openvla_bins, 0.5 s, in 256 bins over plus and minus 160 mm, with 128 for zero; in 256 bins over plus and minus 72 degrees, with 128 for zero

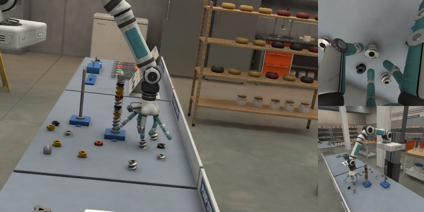R -62 115 1957, -13 96 25, 16 -23 96, 57, tips 0 -36 146, 111 -36 131, 22 29 147, -22 29 147, -111 -36 131. Base. Camera 677, 13 -96 -25

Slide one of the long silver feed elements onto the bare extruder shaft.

127 151 137 128 127 128 71 128 132 127 128 128 128 126 125 127 130 125 127 128 128 128 128 128 128
